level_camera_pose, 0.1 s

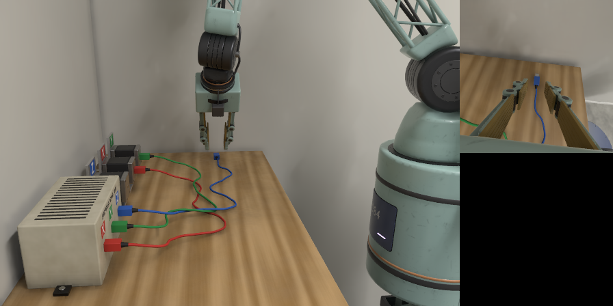R -40 341 1216, -4 83 55, 100 0 6, 45. Base. Camera 413, 0 30 95, 100 0 0
R490585554496583555600500506045 B500500500

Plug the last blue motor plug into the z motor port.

R490589556495583555600500509030
